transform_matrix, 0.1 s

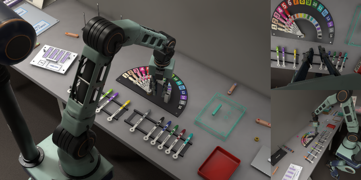R 488 21 116, 1 1 -100, 49 -87 0, 23. Base. Camera -277 -563 1238, 47 45 -76, 69 -72 0
matrix: 0.873 0.488 0.006 0.488 0.488 -0.873 0.007 0.021 0.008 -0.003 -1.000 0.116; gripper: 0.023
base: 0.000 0.000 0.000

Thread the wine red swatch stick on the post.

matrix: 0.915 0.402 0.003 0.461 0.402 -0.916 0.004 -0.025 0.004 -0.002 -1.000 0.116
